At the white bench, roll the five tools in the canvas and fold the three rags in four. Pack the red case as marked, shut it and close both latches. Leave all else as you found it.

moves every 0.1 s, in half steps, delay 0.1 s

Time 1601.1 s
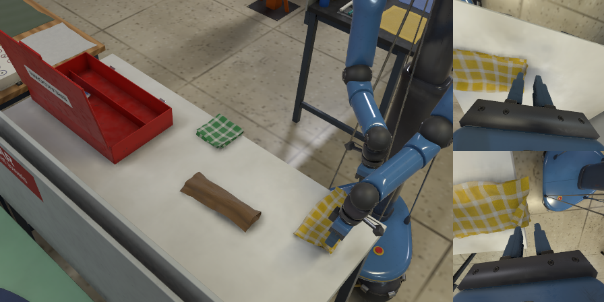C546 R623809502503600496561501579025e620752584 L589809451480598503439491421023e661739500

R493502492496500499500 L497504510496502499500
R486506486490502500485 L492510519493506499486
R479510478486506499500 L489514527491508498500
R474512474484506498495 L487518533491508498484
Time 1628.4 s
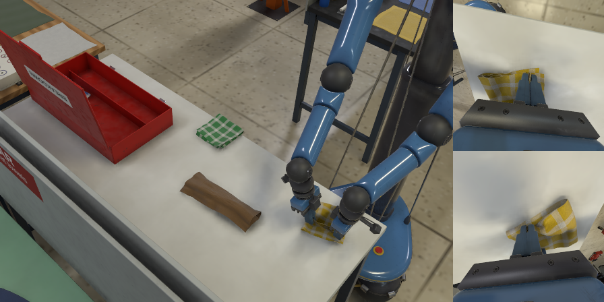C546 R579824481528595490567488573003e593731551 L600825468500599515433511426005e661741504

R514502514 L511502512
R513502513 L511502512
R511502512 L510502510
R513502513 L510504510
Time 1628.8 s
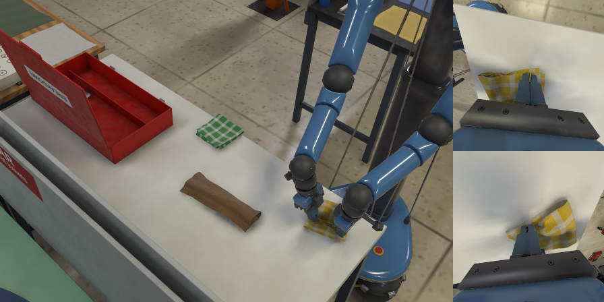C546 R581824483528595490567488573003e596736556 L602825470500599515433511426005e664743507

R513502513 L511502512
R512502514 L511502512
R512502514 L511502512
R513502513 L511502512
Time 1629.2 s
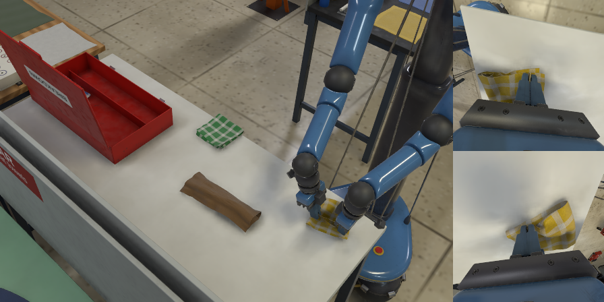C546 R584824486528595490567488573003e599740560 L604825472500599515433511426005e666745509

R513502513 L510502510
R513502513 L510502510
R513502513 L508502512
R513502513 L508502512
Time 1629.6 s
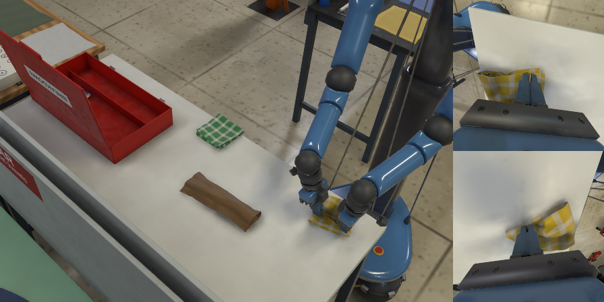C546 R586824489528595490567488573003e601743564 L607825474500599515433511426005e669747511

R513502513 L511502512
R511502512 L508502509
L505502504
L502502501
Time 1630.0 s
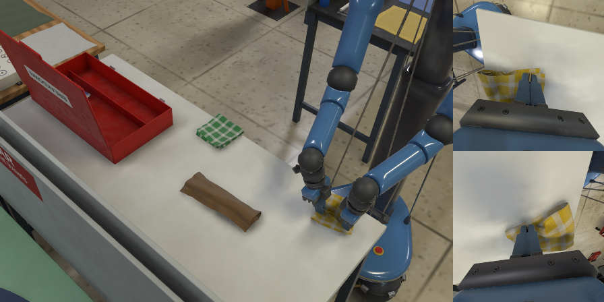C546 R589824491528595490567488573003e603745567 L608825477500599515433511426005e671748513

hold
hold
hold
hold
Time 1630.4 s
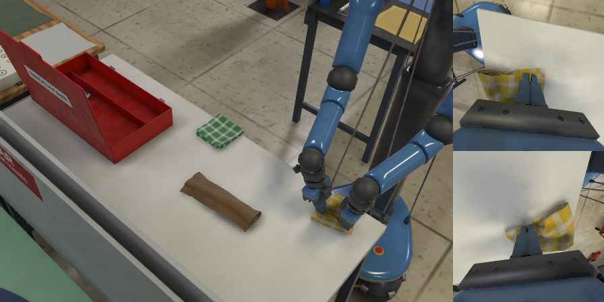C546 R589824491528595490567488573003e603745567 L609825477500599515433512426005e671748513

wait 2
R498496499499494502500
R495492496500488503500
R493492492500484503500
R493492487499482504500
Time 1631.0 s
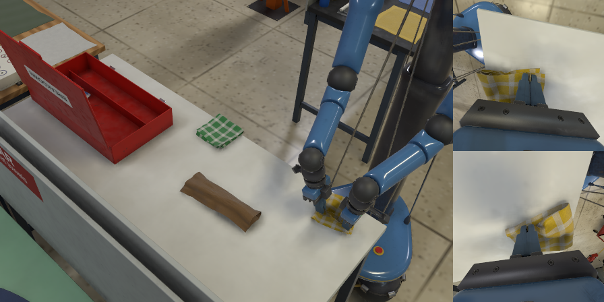C546 R589824491528596491564489576003e603745567 L608825477500599515433512426005e671748513

R490496484501484506500
R488500483502488504500
R490504487501492506500
R492506491498494506500
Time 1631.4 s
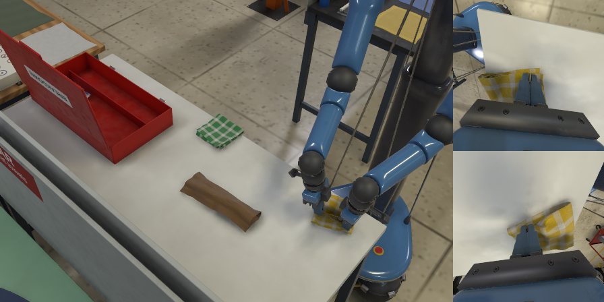C546 R586823488526596495555490583003e601741561 L609825477500599515433512426005e671748513

R497508495496496505500
R497510498495500506500
hold
hold
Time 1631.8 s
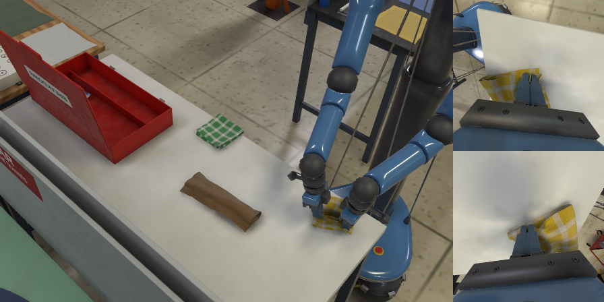C546 R585825486522597493553495585003e601741560 L608825477500599515433512426005e671748513

hold
hold
R500502500
R500504500
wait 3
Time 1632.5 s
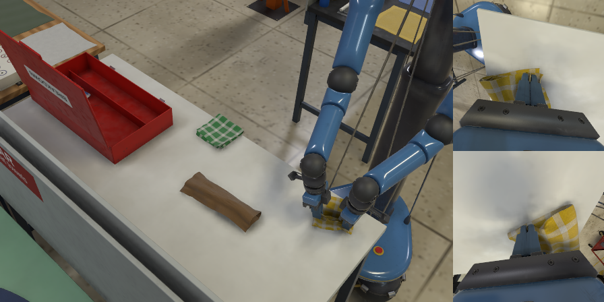C546 R585825486521597492553495585003e602741560 L608825477500599515433511426005e671748513

R500504500
R500506500
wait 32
L500504500
hold
L500504500
hold
L500504500
R502504504502502501500 L502506501500502500500
R505506509502506501500 L502506501500504500500
